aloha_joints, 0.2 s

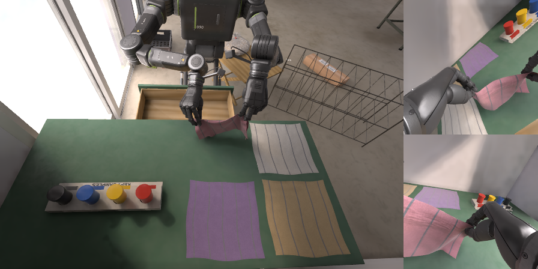R joints 84 23 -79 92 20 -82 104, 658 -58 924, 45 20 -87, 82 -48 31, 0, tips 15 38 125, 24 49 125, 6 49 126, -10 43 56, -22 41 51. L joints 82 9 -35 66 33 -93 22, 679 101 1008, 0 -3 -100, -99 13 0, 0, tips 14 -47 123, 25 -51 125, 6 -57 122, -10 -43 56, -22 -42 51. Torso joints 219. Base. Camera 1115 -92 1529, -55 6 -83, 3 100 6
[1.439, 0.163, -0.613, 1.155, 0.575, -1.618, 0.391, 0.00, 0.014, -0.047, 0.123, 0.025, -0.051, 0.125, 0.006, -0.057, 0.122, -0.010, -0.043, 0.056, -0.022, -0.042, 0.051, 1.462, 0.396, -1.383, 1.614, 0.356, -1.428, 1.816, 0.00, 0.015, 0.038, 0.125, 0.024, 0.049, 0.125, 0.006, 0.049, 0.126, -0.010, 0.043, 0.056, -0.022, 0.041, 0.051, 0.219, 0.000, 0.000, 0.000]

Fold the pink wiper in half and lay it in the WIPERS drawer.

[1.432, 0.171, -0.627, 1.184, 0.587, -1.624, 0.408, 0.00, 0.021, -0.085, 0.098, 0.018, -0.031, 0.114, 0.005, -0.043, 0.115, -0.011, -0.043, 0.056, -0.022, -0.041, 0.051, 1.507, 0.443, -1.364, 1.610, 0.495, -1.369, 1.645, 0.00, 0.016, 0.054, 0.119, 0.021, 0.042, 0.122, 0.005, 0.041, 0.122, -0.010, 0.043, 0.056, -0.021, 0.041, 0.051, 0.218, 0.000, 0.000, 0.000]
